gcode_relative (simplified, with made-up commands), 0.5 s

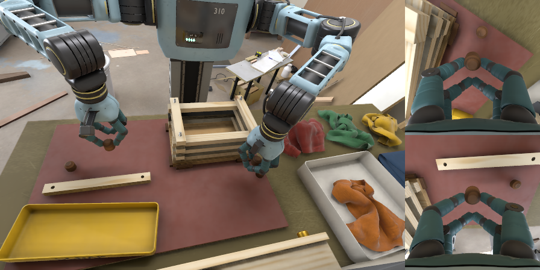R 444 -297 145, 0 0 -100, -2 -100 0, 20, tips 18 -18 130, 19 18 131, -19 6 127, -19 -6 127. L 543 80 110, -1 0 -100, 87 49 0, 19, tips 19 18 130, 19 -17 131, -19 -6 127, -19 5 127. Base. Camera 790 -162 551, -62 20 -76, 17 98 12

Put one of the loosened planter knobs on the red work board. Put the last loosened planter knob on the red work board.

T1 G91 G1 X-7.5 Y-56.4 Z-80.5 A-0.1 B0.0 C-45.6 S5.3
T1 M100 (index) 0.0 -1.4 -0.6
T2 G91 G1 X0.0 Y0.0 Z-62.3 A0.0 B0.0 C0.0 S4.6
T2 M100 (index) -1.0 0.9 -0.4
